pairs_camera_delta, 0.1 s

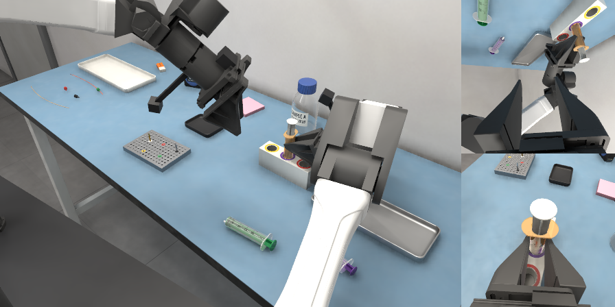R 135 -24 849, -73 14 67, 52 -52 68, 21. L 10 -57 699, 73 56 40, 11 -67 74, 46. Camera 586, -3 -80 -60

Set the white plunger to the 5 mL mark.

R: position x=+0 y=+2 z=+2 grip=-3 | L: position x=+0 y=+0 z=+0 rotation rx=-0.1 ry=+0.1 rz=+0.0
